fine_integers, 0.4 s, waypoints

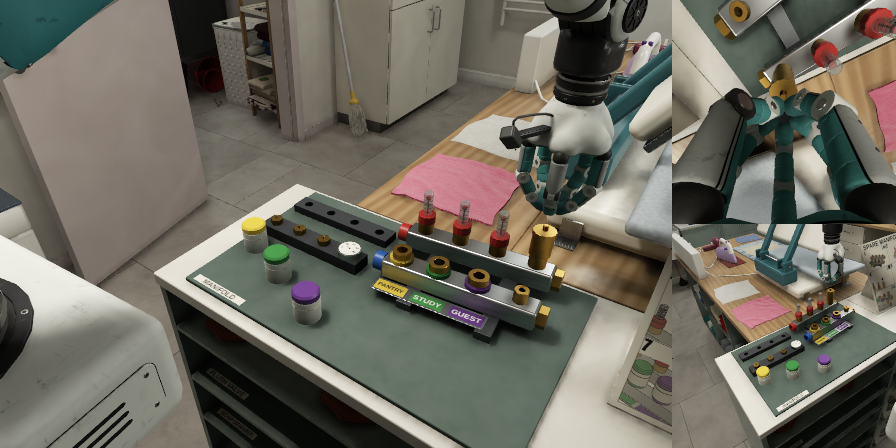R 689 -250 167, 0 0 -100, 100 5 0, 8, tips 0 -12 145, 12 -3 146, 7 10 145, -7 10 145, -11 -3 145. Base. Camera 40 -318 538, 69 46 -56, 53 -85 -3
68887,-24983,16712,-21662,-22735,9,843,0,-1176,14530,1178,-349,14555,730,1031,14539,-702,1003,14534,-1138,-350,14537,0,0,0

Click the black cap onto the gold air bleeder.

68887,-24983,14312,-21663,-22733,26,1354,0,906,13141,-1581,754,12310,-903,-1425,12295,1138,-1344,12289,1398,480,12599,-3,1,0
